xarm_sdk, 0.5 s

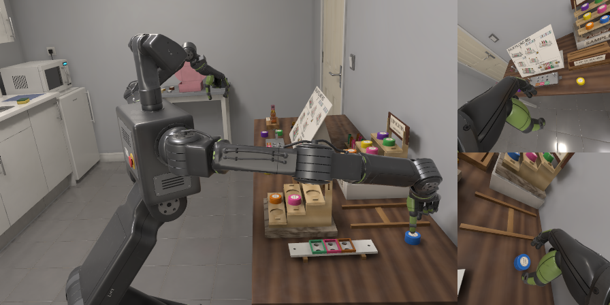R 624 -445 67, 0 0 -100, 83 56 0, 63, tips 15 8 124, 23 86 126, 7 86 126, -10 40 66, -22 39 59. L 401 398 332, 0 -2 -100, -100 0 0, 56, tips 15 -12 124, 23 -82 126, 6 -82 125, -10 -40 66, -22 -39 60. Base. Camera -224 -1091 671, 38 86 -35, 90 -43 -7
right.set_servo_cartesian([623.9, -445.0, 66.7, 179.8, -0.1, 123.8])
right.set_gripper_position(562)
right.move_thumb(14.7, 7.8, 124.4)
right.move_index(23.5, 86.2, 125.8)
right.move_middle(6.7, 86.4, 125.6)
right.move_ring(-10.2, 40.1, 65.7)
right.move_little(-21.7, 39.5, 59.4)
left.set_servo_cartesian([400.8, 398.2, 332.5, -180.0, -0.9, -89.9])
left.set_gripper_position(493)
left.move_thumb(14.7, -11.6, 124.3)
left.move_index(23.3, -82.0, 125.6)
left.move_middle(6.5, -82.5, 125.3)
left.move_ring(-9.8, -40.4, 65.9)
left.move_little(-21.6, -38.9, 59.6)
base.move(0.0, 0.0, 0.0)

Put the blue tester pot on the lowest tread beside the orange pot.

right.set_servo_cartesian([623.4, -445.6, 26.5, 180.3, 0.1, 124.3])
right.set_gripper_position(439)
right.move_thumb(14.8, 15.3, 124.4)
right.move_index(23.5, 79.2, 125.8)
right.move_middle(6.7, 77.7, 125.6)
right.move_ring(-10.3, 40.1, 65.6)
right.move_little(-20.9, 39.6, 58.9)
left.set_servo_cartesian([401.1, 398.4, 332.3, -179.9, -0.9, -89.9])
left.move_thumb(14.7, -11.7, 124.4)
left.move_index(23.2, -81.8, 125.6)
left.move_middle(6.5, -82.6, 125.3)
left.move_ring(-9.8, -40.4, 66.0)
left.move_little(-21.4, -38.9, 59.6)
base.move(0.1, 0.2, 0.0)
